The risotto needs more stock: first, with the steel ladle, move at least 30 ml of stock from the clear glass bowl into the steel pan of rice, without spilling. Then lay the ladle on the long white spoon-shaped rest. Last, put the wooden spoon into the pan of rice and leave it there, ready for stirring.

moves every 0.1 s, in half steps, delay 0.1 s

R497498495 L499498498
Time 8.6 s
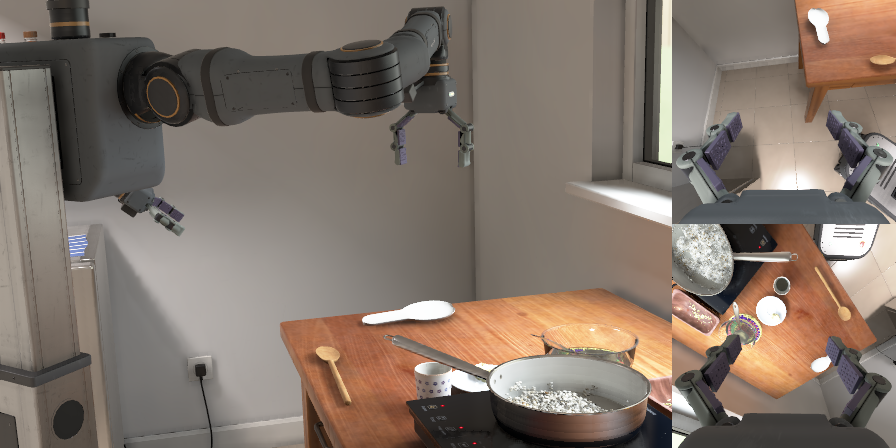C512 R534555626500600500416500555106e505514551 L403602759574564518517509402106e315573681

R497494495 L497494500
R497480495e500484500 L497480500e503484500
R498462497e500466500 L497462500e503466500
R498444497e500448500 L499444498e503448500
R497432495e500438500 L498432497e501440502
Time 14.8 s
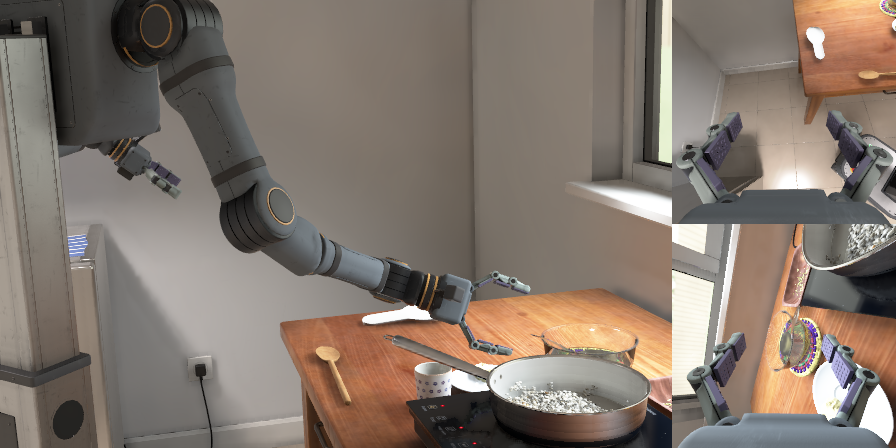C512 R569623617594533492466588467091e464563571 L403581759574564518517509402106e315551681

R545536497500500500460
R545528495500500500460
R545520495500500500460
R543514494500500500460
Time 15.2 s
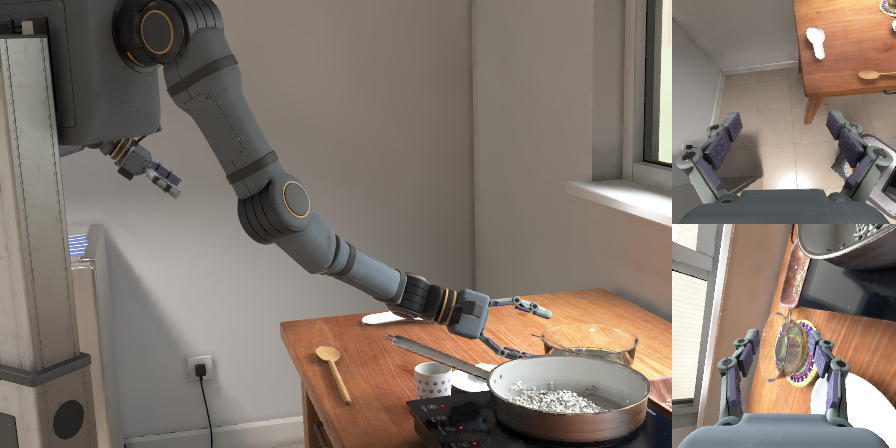C512 R577629616594533492466588467066e470562581 L403581759574564518517509402106e315551681

R536510496501500502460
R523506498501500502460
R510502497501500502466
hold
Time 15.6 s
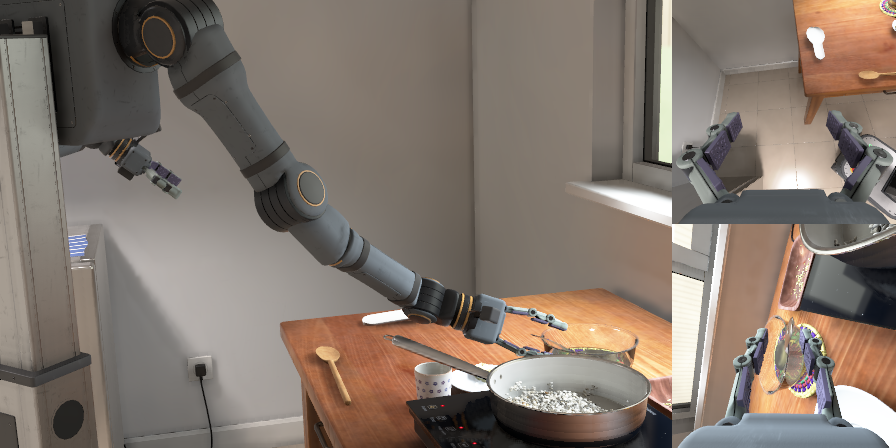C512 R583632616594533492466588467036e476560589 L403581759574564518517509402106e315551681

R498498497500500500471
hold
hold
hold
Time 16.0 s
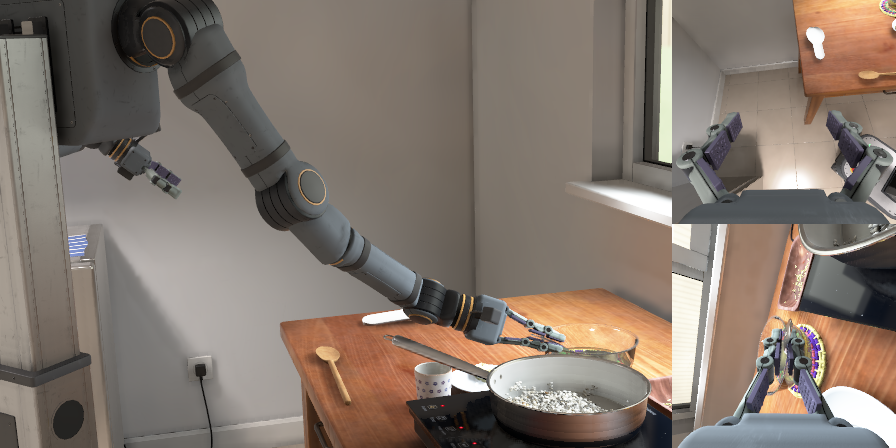C512 R583632616594533492466588467003e476559589 L403581759574564518517509402106e315551681

hold
hold
hold
hold
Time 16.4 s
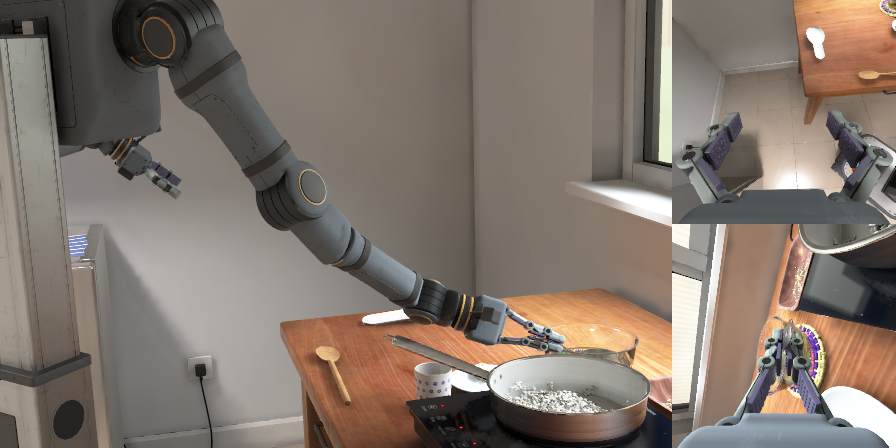C512 R583632616594534492466588467002e476559590 L403581759574564518517509402106e315551681

hold
hold
hold
R496494498
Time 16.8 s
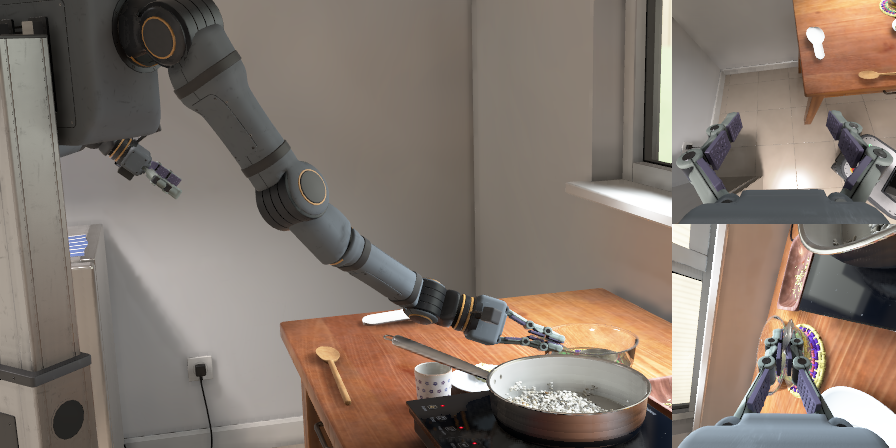C512 R583632616594534492466588467002e476559590 L403581759574564518517509402106e315551681

hold
hold
hold
hold
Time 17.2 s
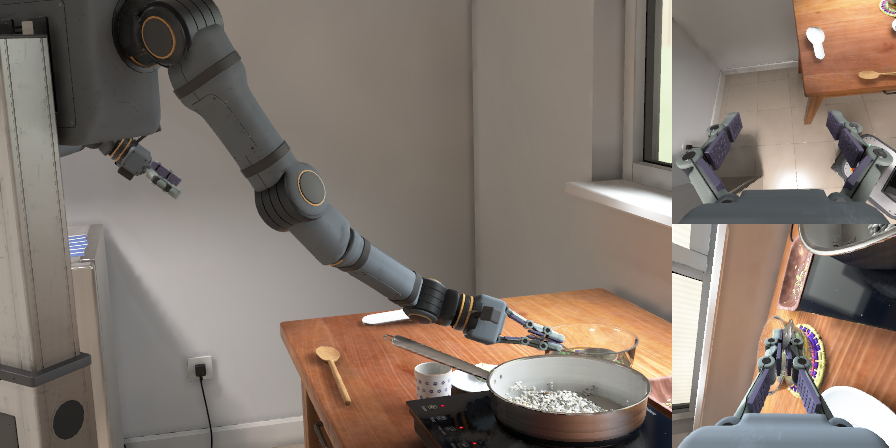C512 R583632616594534492466588467002e476559589 L403581759574564518517509402106e315551681

R495496496503500498500
R493494493
R489488488502500496500
R484482484502500496500
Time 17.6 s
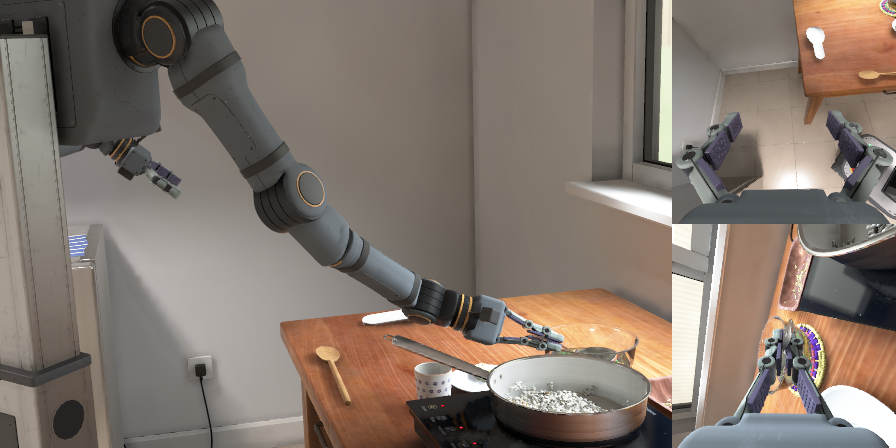C512 R582631615594533492466588468002e475560588 L403581759574565518517509402106e315551681

R483474483
R479472481
R480470480
R480472482500500500500
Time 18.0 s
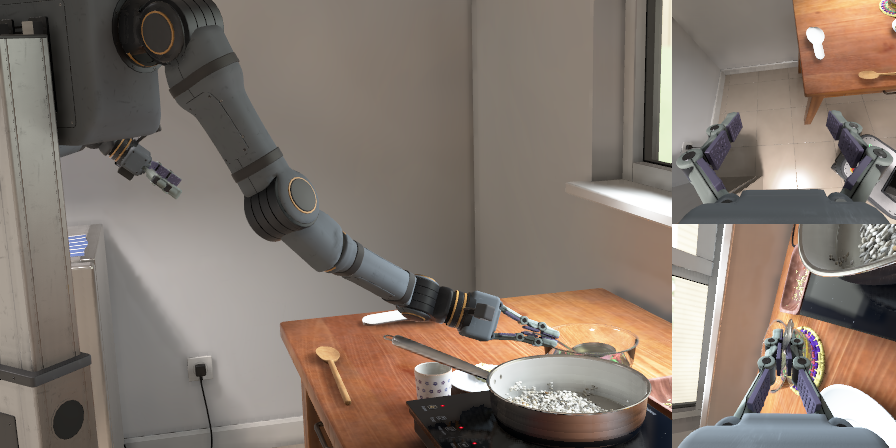C512 R580628613594532492467589468002e472561581 L403581759574564518517509402106e315551681

R484474484498500501500
R487476489495500503500
R497476495493500505500
R500476500493500507500
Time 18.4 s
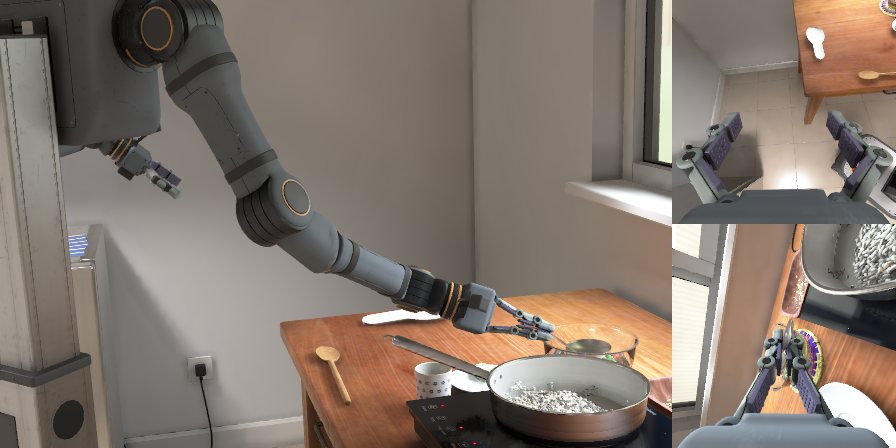C512 R577624610594534492465587466002e470561573 L403581759574564518517509402106e315551681

R503476505491500509500
R506474508490500510500
R509474509490500510500
R509474509490500510500
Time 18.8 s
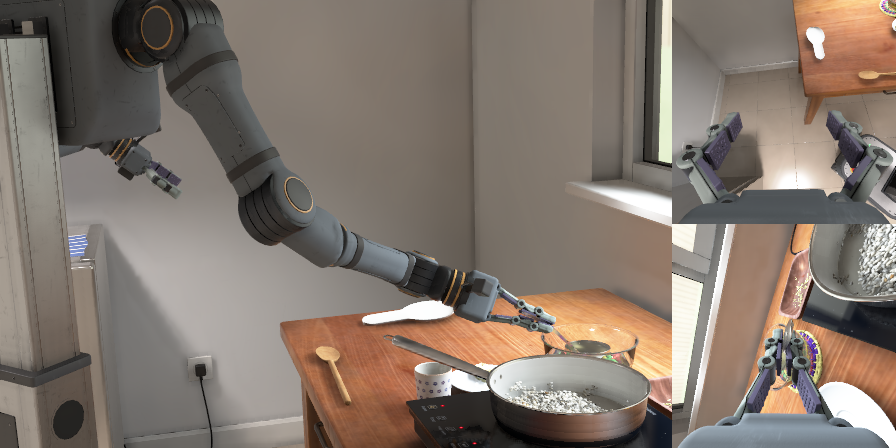C512 R578621611591539489460583461002e471560570 L403581759574564518517509402106e315551681

R509476509491500509500
R506480508493500507500
R505484507495500506500
R502488503
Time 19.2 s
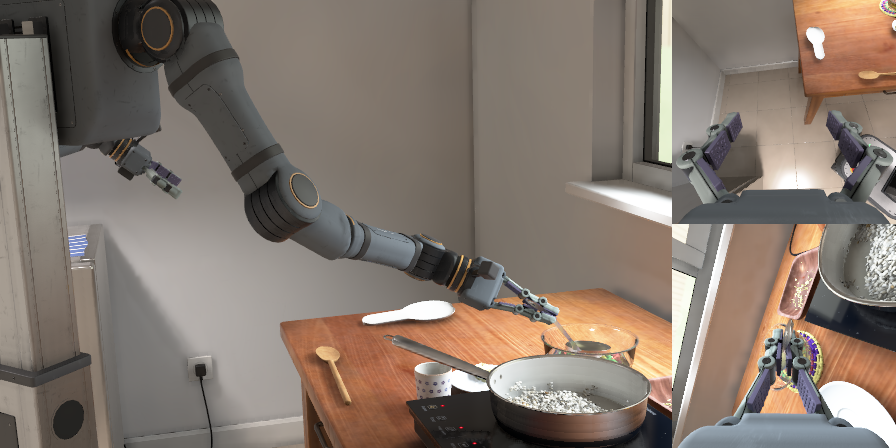C512 R580618613589544487455578457002e473559571 L403581759574564518517509402106e315551681

hold
hold
hold
R499496498500500500500
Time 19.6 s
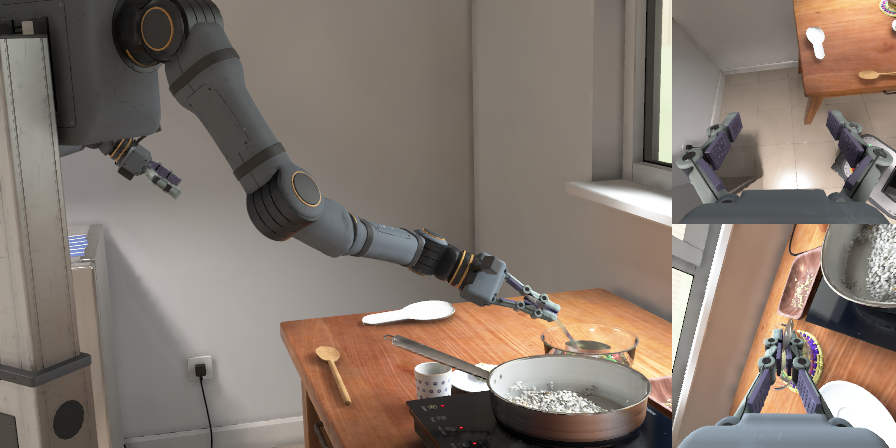C512 R580617613588545487454577456002e474559571 L403581759574564518517509402106e315551681

hold
hold
hold
hold
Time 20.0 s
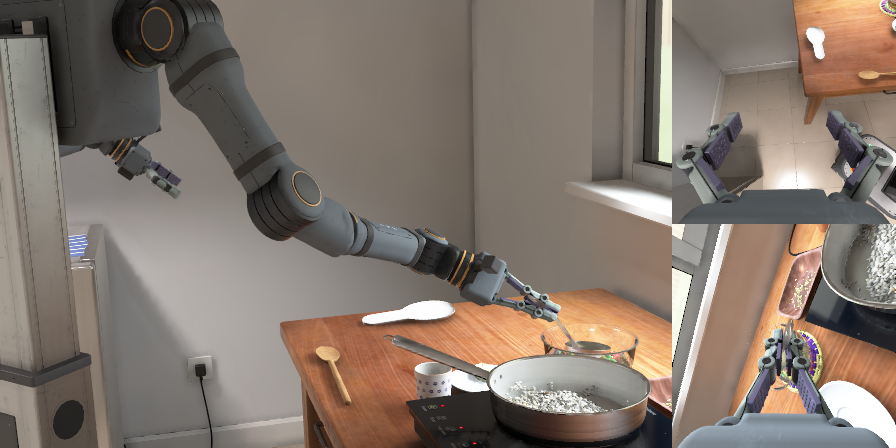C512 R580617613588546486453576455002e474558571 L403581759574565518517509402106e315551681

hold
hold
hold
hold
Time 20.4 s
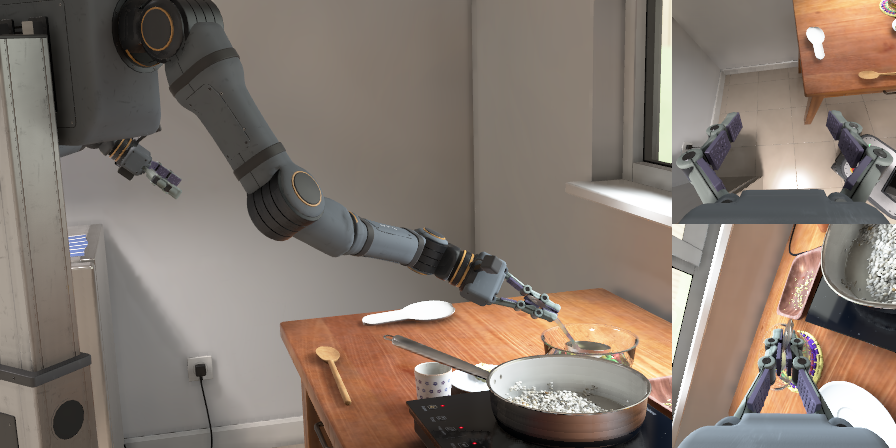C512 R580617613588546486453576455002e474558571 L403581759574564518517509402106e315551681

hold
hold
hold
hold
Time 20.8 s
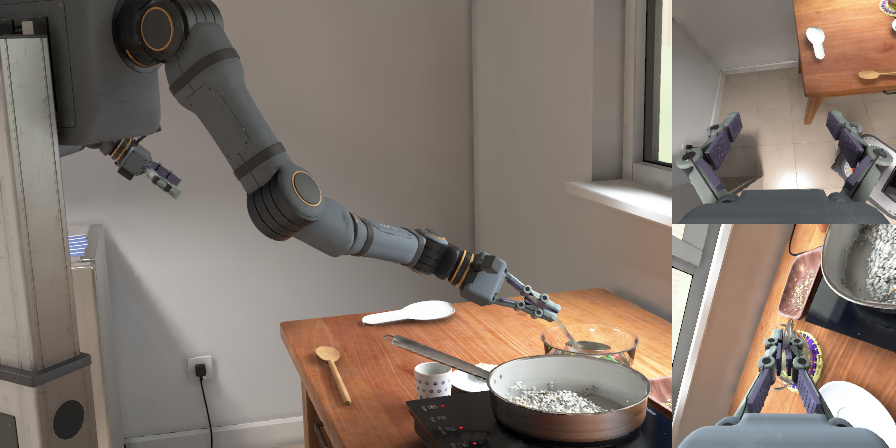C512 R580617613588546486453576455002e474558571 L403581759574564518517509402106e315551681

hold
hold
hold
hold
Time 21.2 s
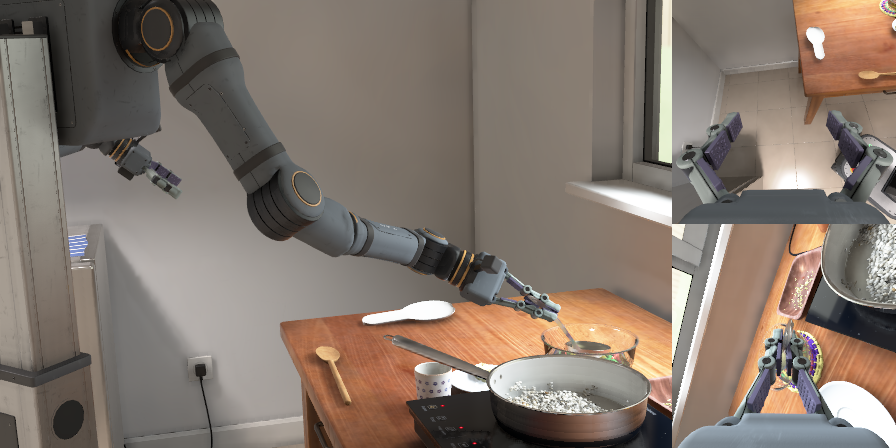C512 R580617613588546486453576455002e474558571 L403581759574564518517509402106e315551681

hold
hold
hold
hold
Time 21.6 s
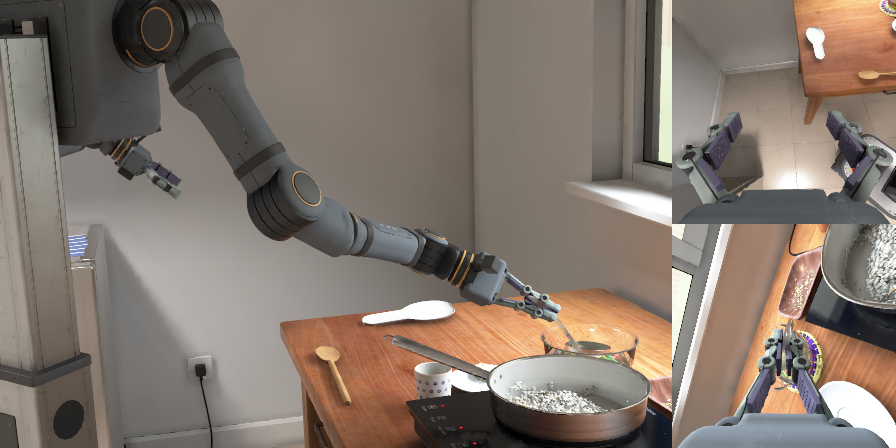C512 R580617613588546486453576455002e474558571 L403581759574564518517509402106e315551681

hold
hold
hold
hold
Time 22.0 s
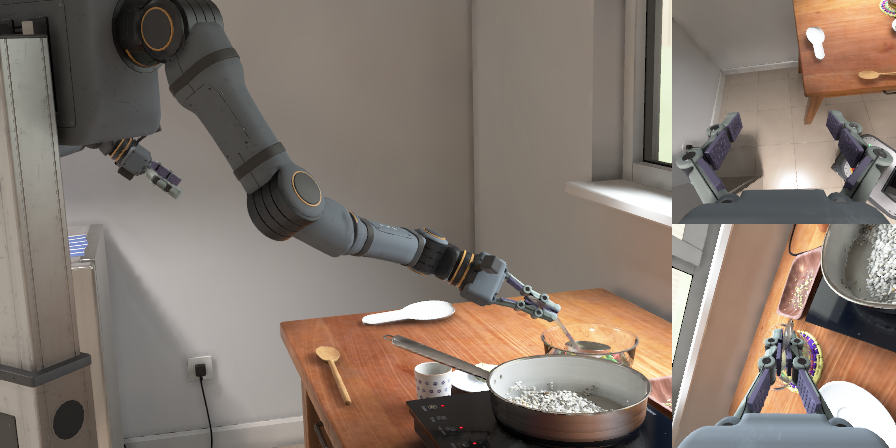C512 R580617613588546486453576455002e474558571 L403581759574564518517509402106e315551681

hold
hold
hold
hold
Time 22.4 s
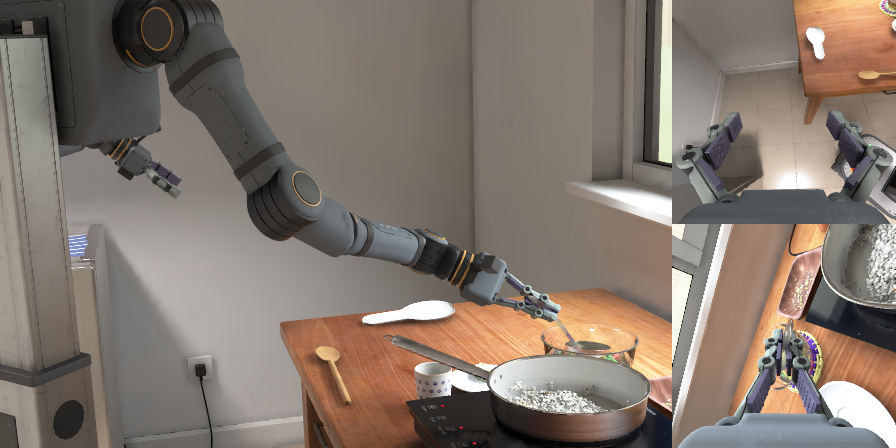C512 R580617613588546486453576455002e474558571 L403581759574564518517509402106e315551681

hold
hold
hold
hold
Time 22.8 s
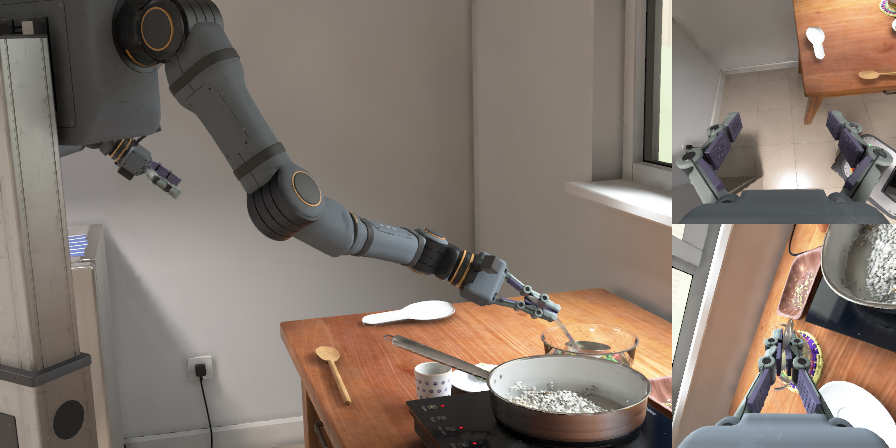C512 R580617613588546486453576455002e474558571 L403581759574564518517509402106e315551681

hold
hold
hold
hold
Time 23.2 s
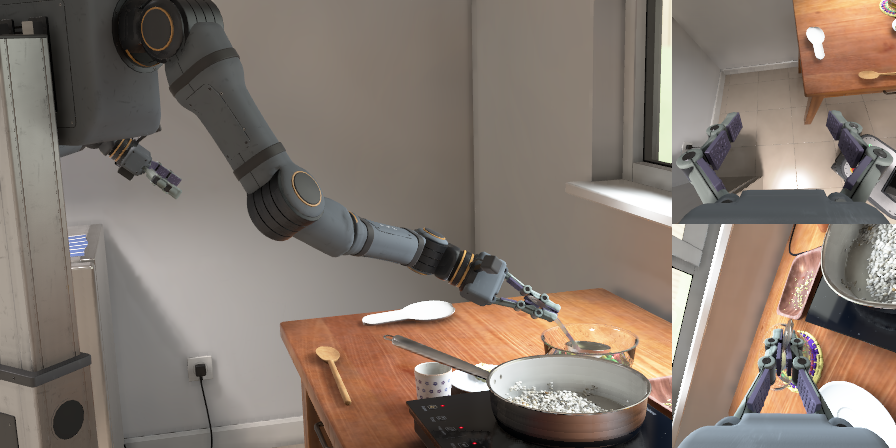C512 R580617613588546486453576455002e474558571 L403581759574564518517509402106e315551681

hold
hold
hold
hold
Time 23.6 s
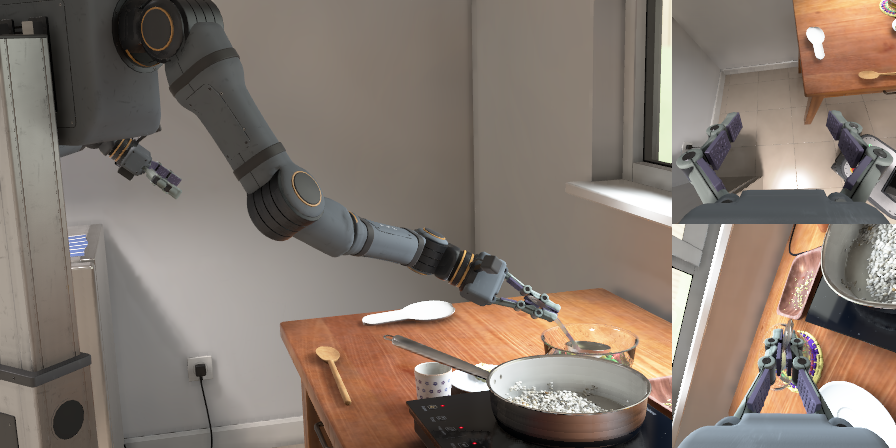C512 R580617613588546486453576455002e474558571 L403581759574564518517509402106e315551681

hold
hold
hold
hold
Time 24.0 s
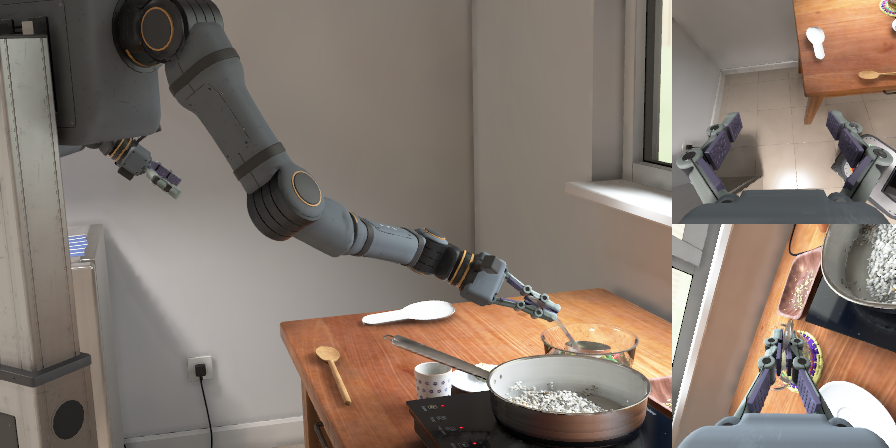C512 R580617613588546486453576455002e474558571 L403581759574564518517509402106e315551681

hold
hold
hold
hold
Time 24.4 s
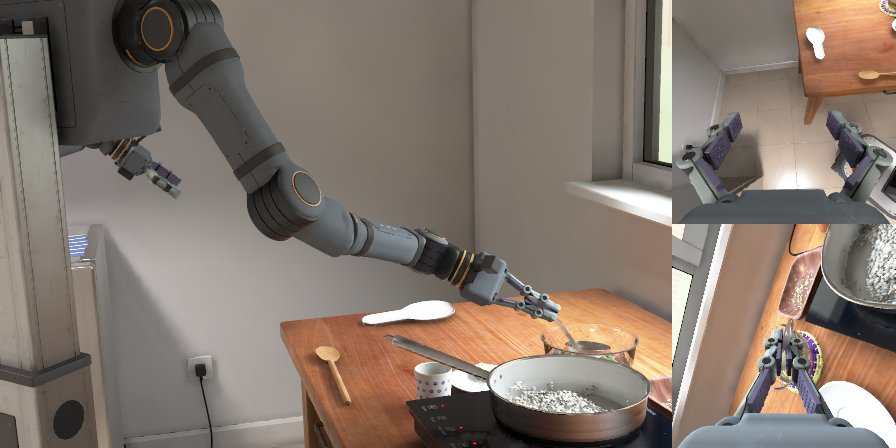C512 R580617613588546486453576455002e474558571 L403581759574564518517509402106e315551681

hold
R495496496502500496500
R494494495505500494500
R489492491510500490500
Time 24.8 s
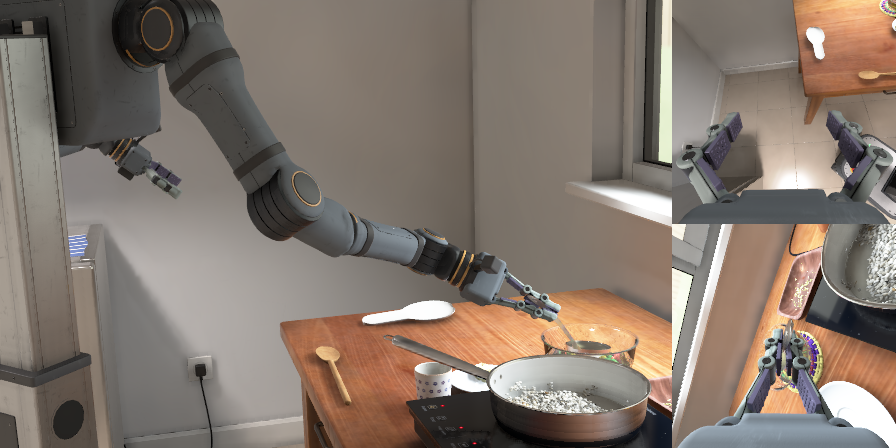C512 R580617613588545486454577456002e474558571 L403581759574564518517509402106e315551681

R487490489512500486500
R485486486516500484500
R486480488516500484500
R487470489512500486500
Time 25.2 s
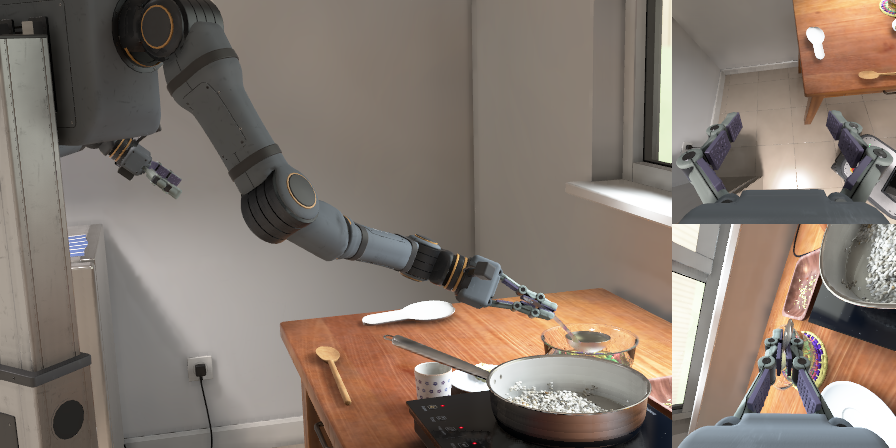C512 R578616611591539489460583461002e473559568 L403581759574564518517509402106e315551681

R490462490509500489500
R490454490507502493500
R488450487504504495500
R483448480502506499500
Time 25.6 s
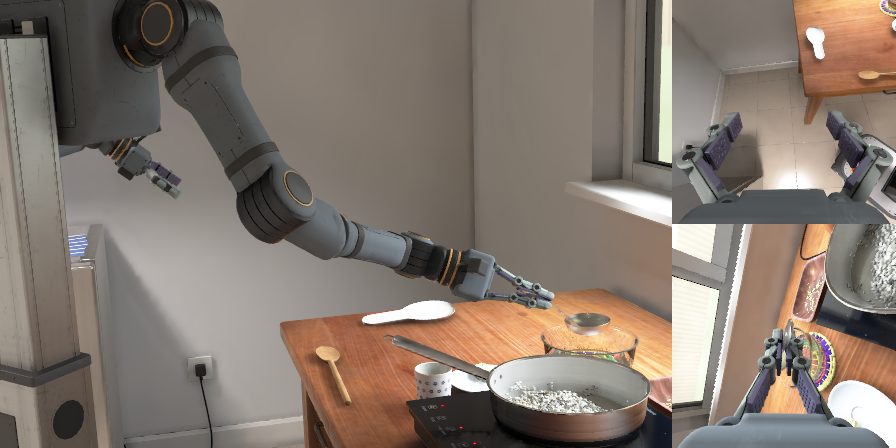C512 R577610610593535491464587466002e472557562 L403581759574564518517509402106e315551681

R477452472502508499500
R470460465502512499500
R464468457500514497500
R458478451500518497500
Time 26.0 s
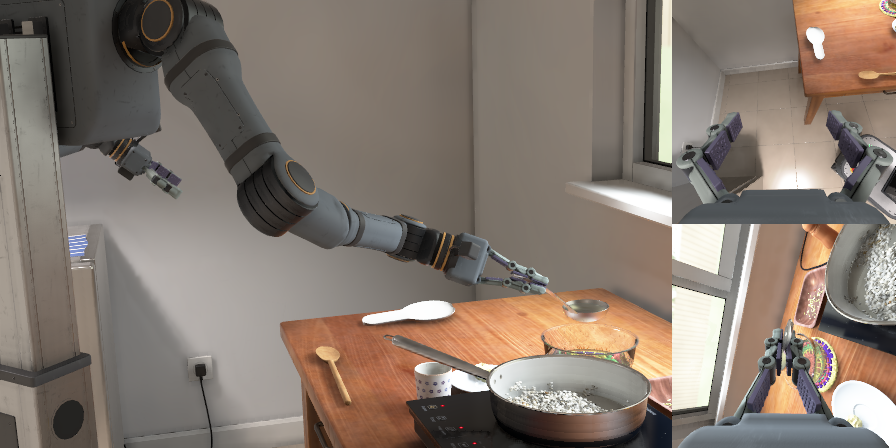C512 R573603606593535487462587468002e473553554 L403581759574564518517509402106e315551681

R455484444499518498500
R451492442500520500500
R453494441502520499500
R453496441502522499500
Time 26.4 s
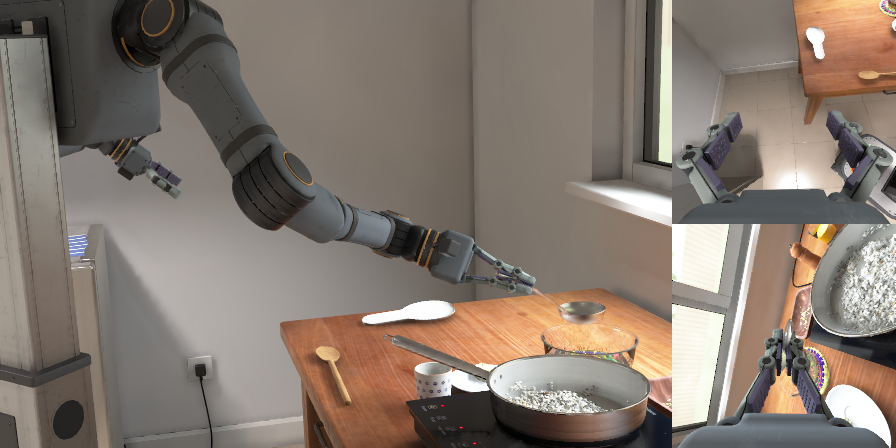C512 R566600597591535477459587471002e472549548 L403581759574564518517509402106e315551681

R451498439500522497500
R453498441499522498500
R453498441499520498500
R453498441500520500500
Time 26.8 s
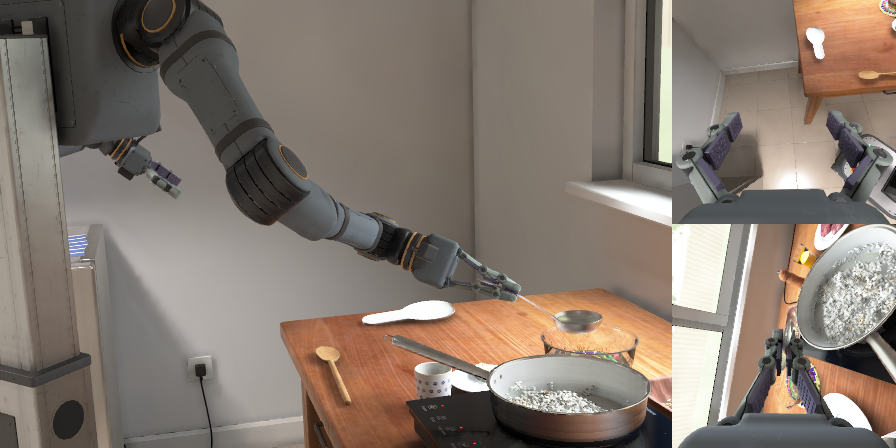C512 R558600587588535467457587477002e471547543 L403581759574564518517509402106e315551681

R454498442502522499500
R455498441500522497500
R456496443500522497500
R458498441499520498500
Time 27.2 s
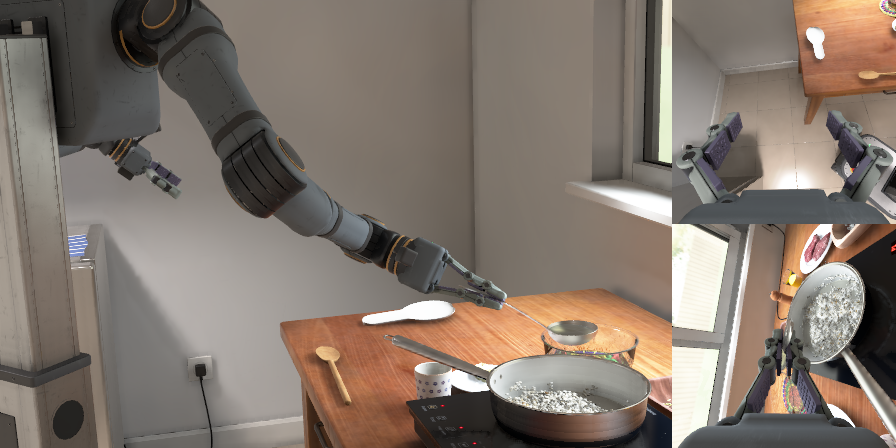C512 R551600578583535457454587482002e470543539 L403581759574564518517509402106e315551681

R458496444500520500500
R459498443500522500500
R460496445500520497500
R463498448500520497500
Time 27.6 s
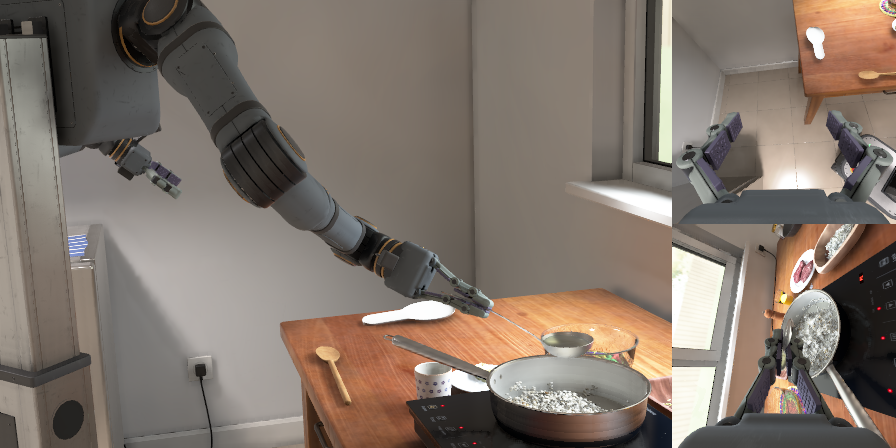C512 R544600569577535447452587487002e471539535 L403581759574564518517509402106e315551681

R466496453500518497500
R471496459500516500500
R477496467500512500500
R481498474499508498500
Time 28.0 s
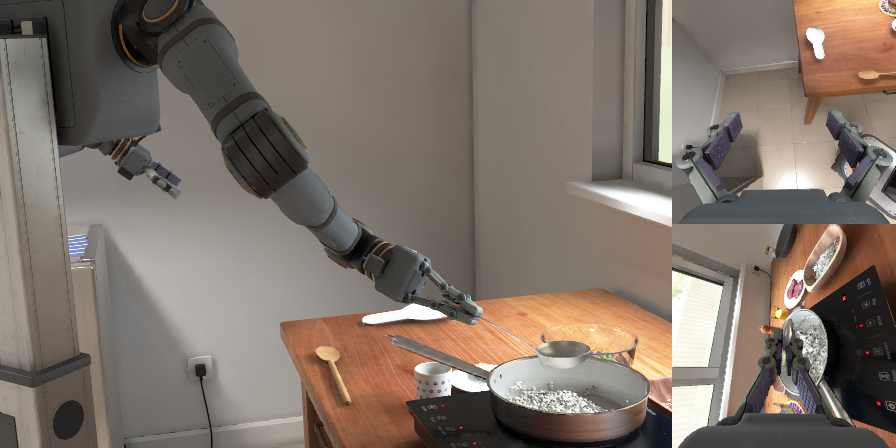C512 R539600561572535440451587492002e471536533 L403581759574564518517509402106e315551681

R487498482500506497500
R489498488
hold
hold
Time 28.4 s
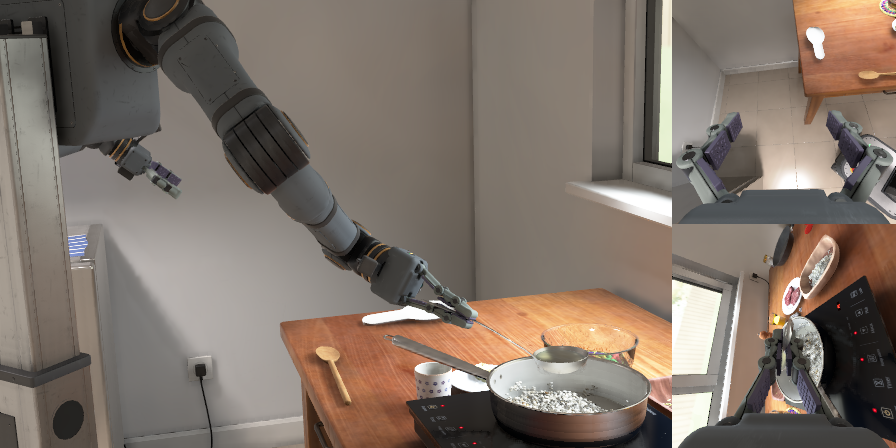C512 R537600559570535438451587494002e472534532 L403581759574564518517509402106e315551681

hold
hold
hold
hold
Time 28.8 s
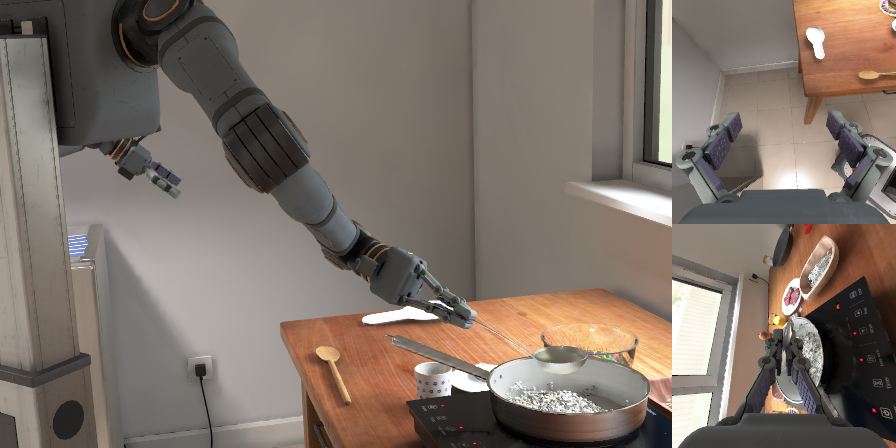C512 R537600559570535438451587494002e472534532 L403581759574564518517509402106e315551681

R499498498
hold
hold
R504492499493498505500
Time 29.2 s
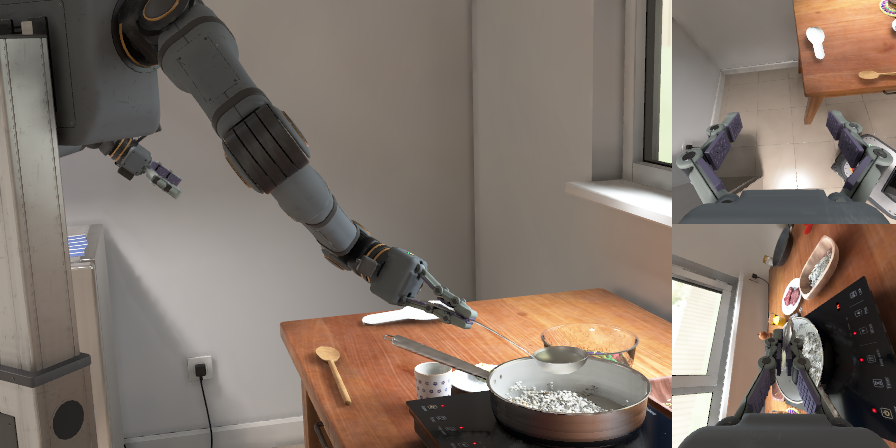C512 R537600559570535438451587494002e472534532 L403581759574564518517509402106e315551681

R508484501489496513500
R516476501484494519500
R517474503482492520500
R520472503481490521500
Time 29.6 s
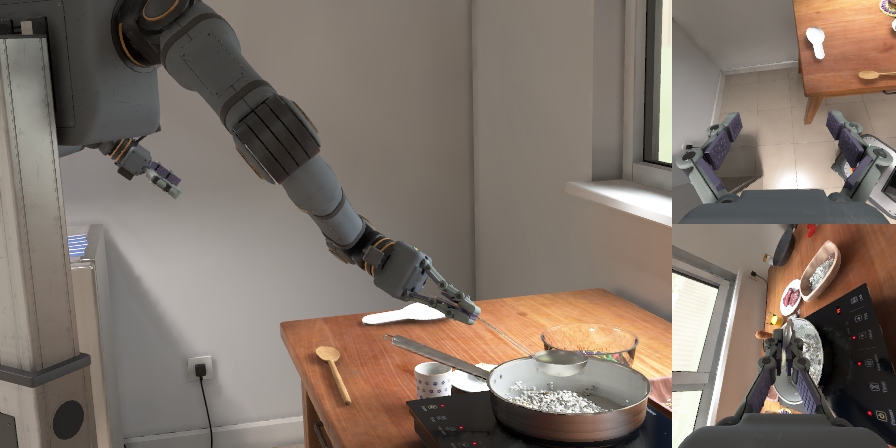C512 R538598559569536437445582487002e475531532 L403581759574564518517509402106e315551681

R520474503481490521500
R521474505481492521500
R519476506481492521500
R519478509481492518500
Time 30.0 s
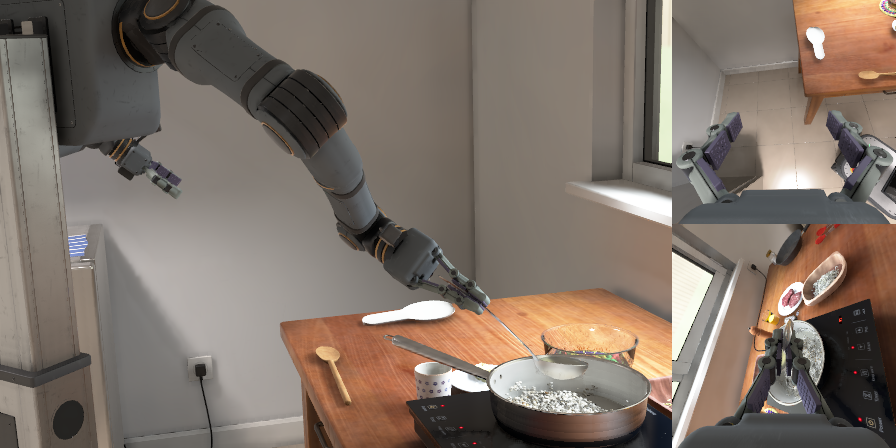C512 R542595560567538436435572475002e484524534 L403581759574564518517509402106e315551681

R519478509481490518500
R520480510480490517500
R520480510481490518500
R521482512480490517500
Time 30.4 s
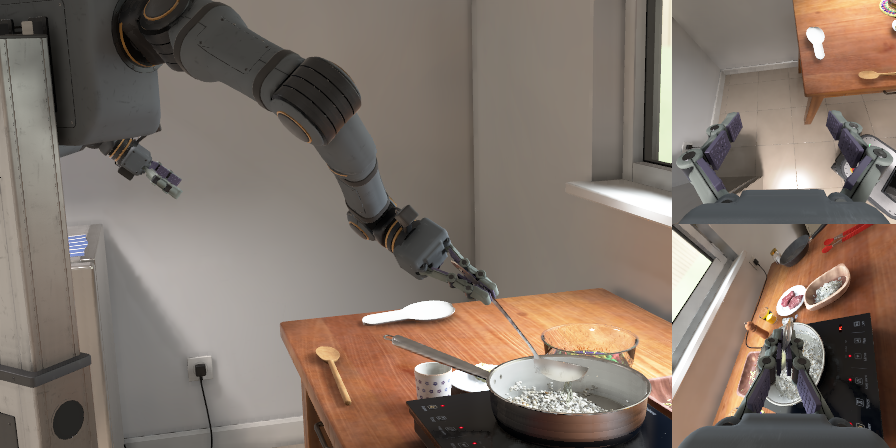C512 R546592562566539435429561464002e488520536 L403581759574564518517509402106e315551681

R519480513480490517500
R520482515480490517500
R520482518478490518500
R520482518478490518500
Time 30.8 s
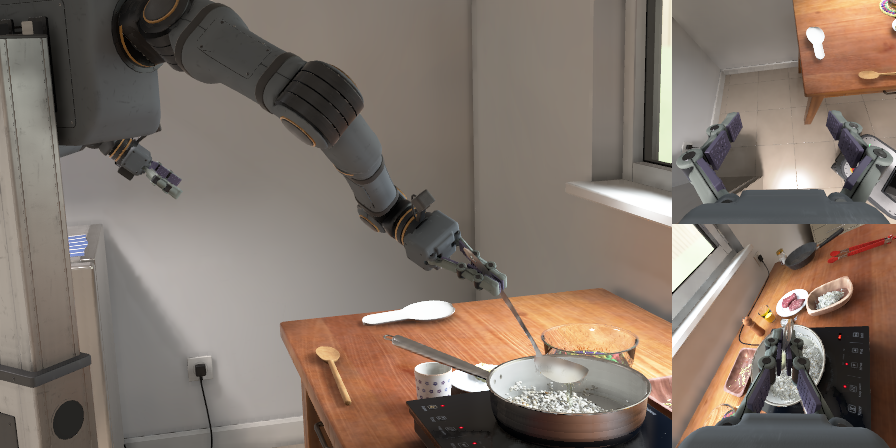C512 R549589564565538434425548454002e489521538 L403581759574565518517509402106e315551681

R520484518477490519500
R522484521477488519500
R522486524474488519500
R521486526472488520500
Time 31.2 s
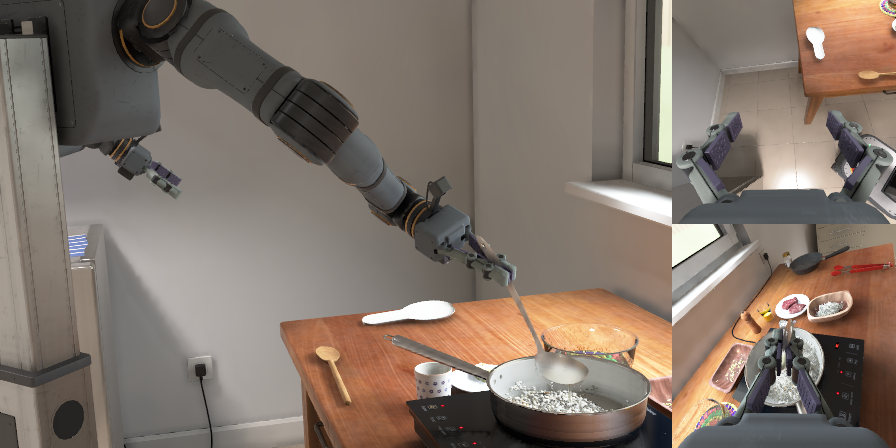C512 R554587568564537433423530443002e487529540 L403581759574565518517509402106e315551681

R521486529471488521500
R523488533469486522500
R523492535466486522500
R522496538465484523500
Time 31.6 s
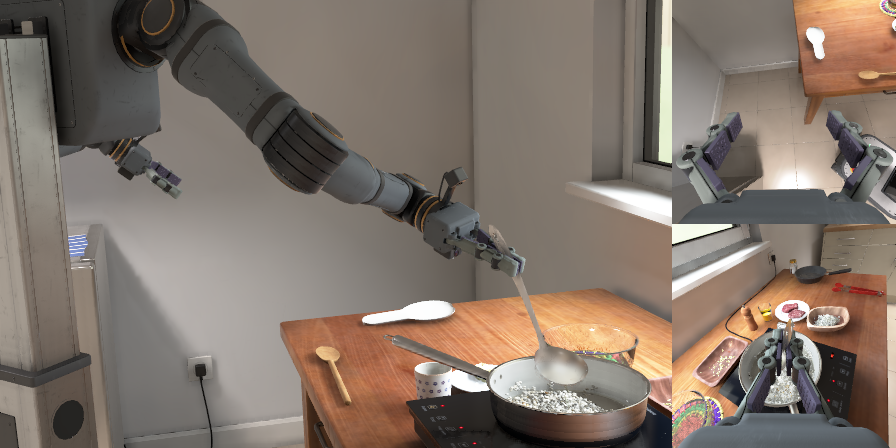C512 R557585573564534431424512436002e484537544 L403581759574565518517509402106e315551681

R522498541462484522500
R519502543460484524500
R517506544459484522500
R515512546459484522500
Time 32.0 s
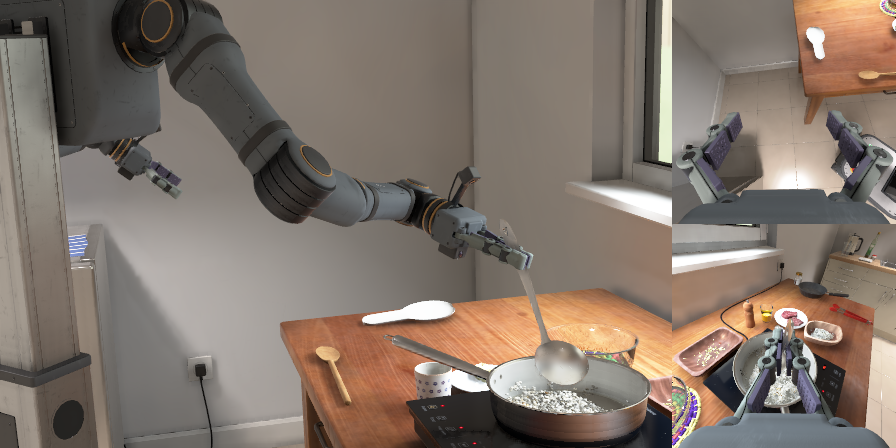C512 R561585579565527429430487430002e479548554 L403581759574565518517509402106e315551681

R514518544459484522500
R510520542461484521500
R507520534464486518500
R502514523477488512500
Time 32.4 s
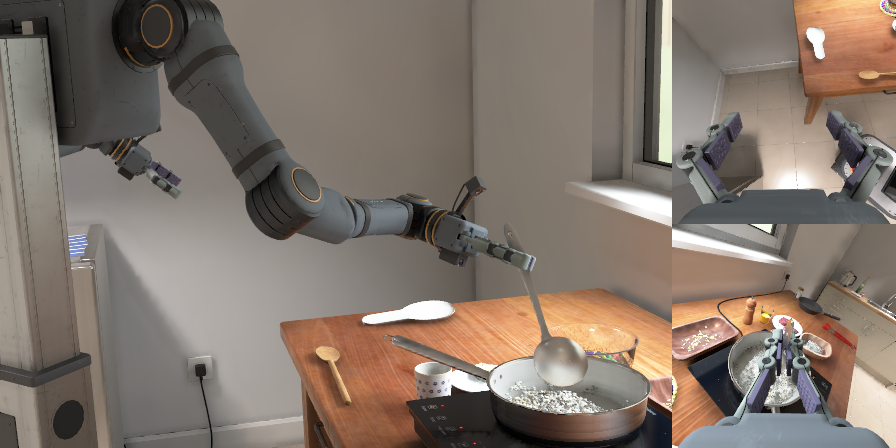C512 R564588587568519430439462430002e475557565 L403581759574565518517509402106e315551681

R500506510487494507500
hold
hold
hold
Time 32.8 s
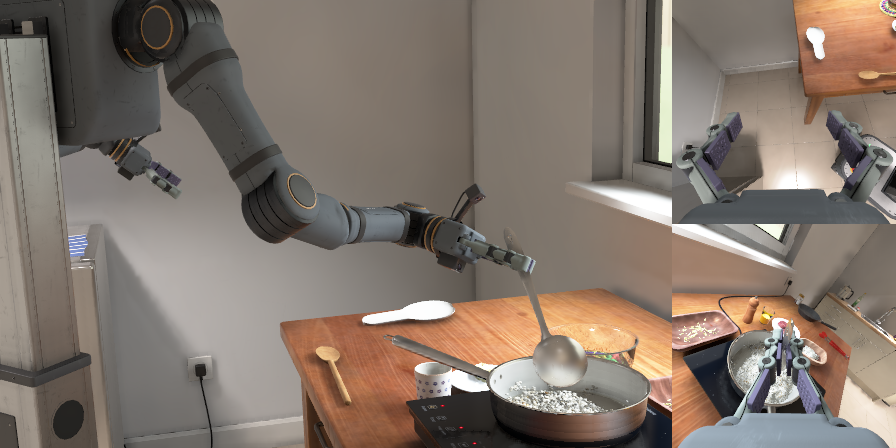C512 R564590589570516431443454432002e473559569 L403581759574564518517509402106e315551681

hold
R500494497507500495500
R501488494516502488500
R504482492526504481500
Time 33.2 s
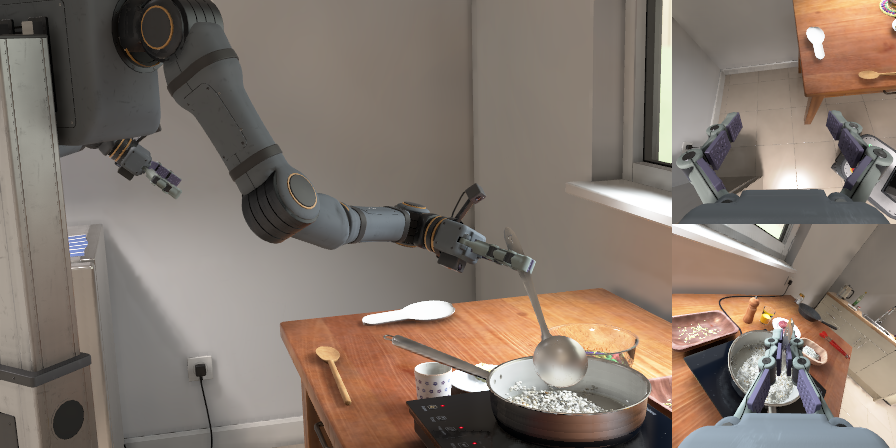C512 R564590589570517431443456431002e473559569 L403581759574565518517509402106e315551681

R504476492533504477500
R503474493537504476500
R502474496540504474500
R501474502541504475500
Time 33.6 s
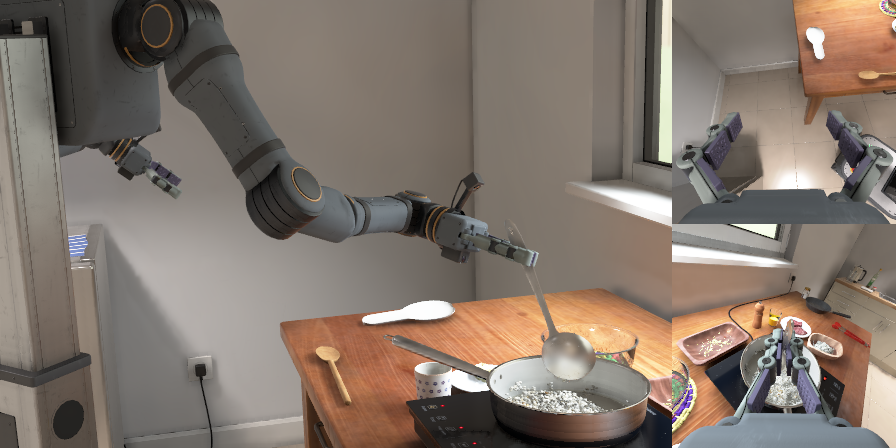C512 R565586588571521433437477426002e475556565 L403581759574564518517509402106e315551681

R499474506541504475500
R497474512543502477500
R492476516543502477500
R490478520544502479500
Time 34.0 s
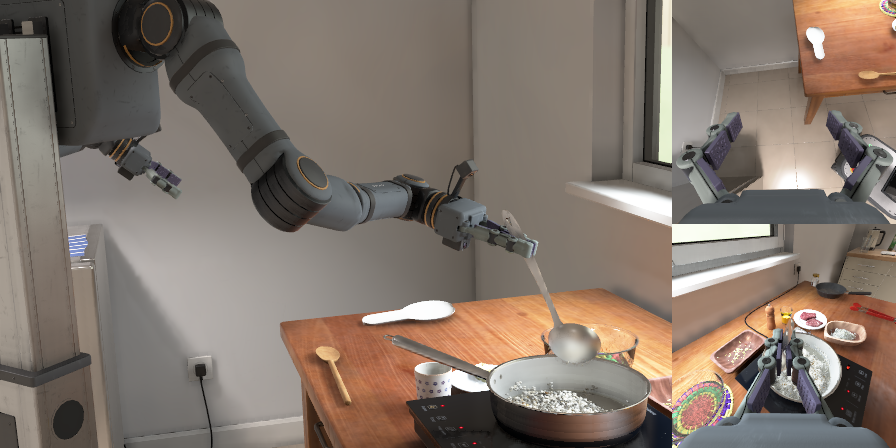C512 R565583590574527438435505424002e477553559 L403581759574564518517509402106e315551681

R486480525545500480500
R483482532547500483500
R480484537547498486500
R476486542547498491500
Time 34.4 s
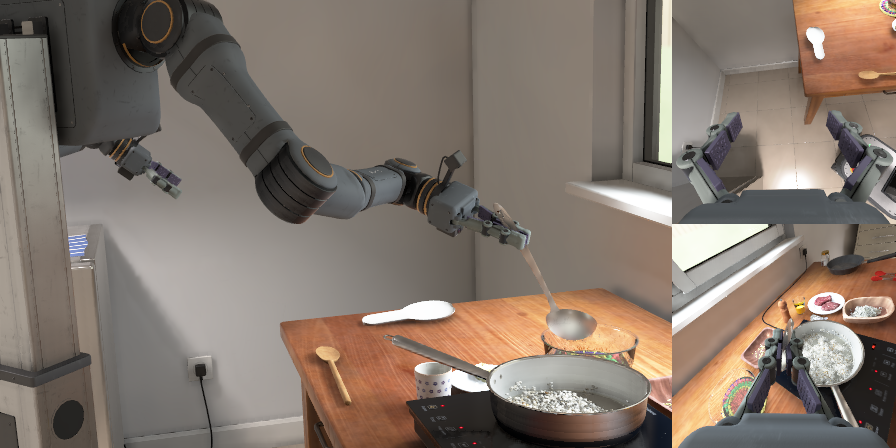C512 R563580594577535446437532429002e480549555 L403581759574564518517509402106e315551681

R472488547549498492500
R468490555548496495500
R464492563548496498500
R460494571547492501500
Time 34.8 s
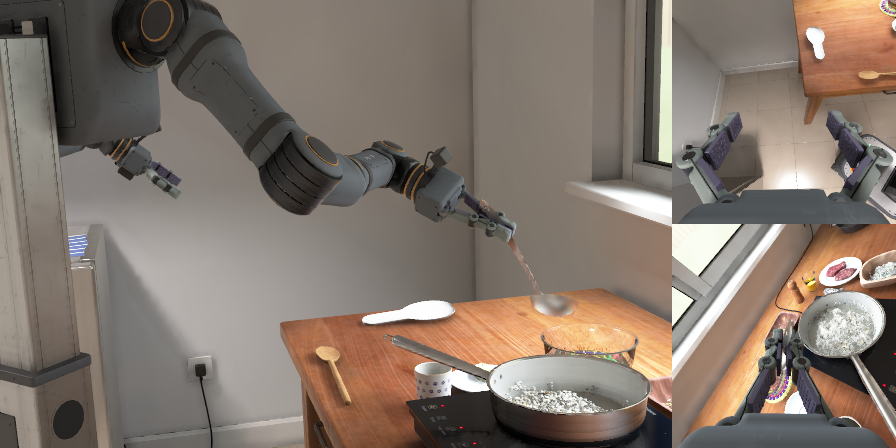C512 R559578603579545459440552440002e481545552 L403581759574564518517509402106e315551681

R457496580547490503500
R456496590545484505500
R456496600545482505500
R463494613543476506500
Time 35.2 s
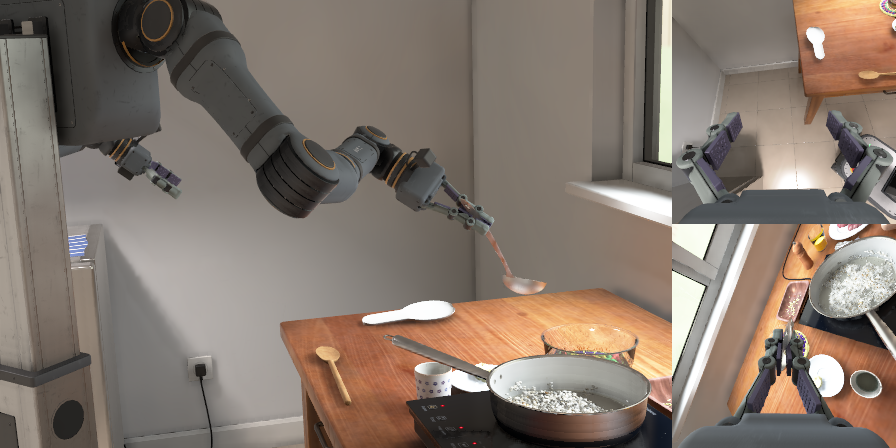C512 R552578616580555477442565452002e480546552 L403581759574564518517509402106e315551681

R466492625541472505500
R473490635537468500500
R481488642535466497500
R485486644534466493500
